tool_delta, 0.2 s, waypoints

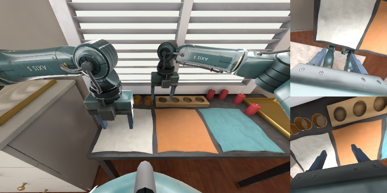R 82 292 372, 1 100 0, 100 -1 0, 79. L -88 266 192, 1 100 1, 100 -1 0, 75. Base. Head 0 38. Camera 431, 0 62 79, 100 0 0

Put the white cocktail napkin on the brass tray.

R506459502500500500497 L498496511500500500497 B500500500 E499500
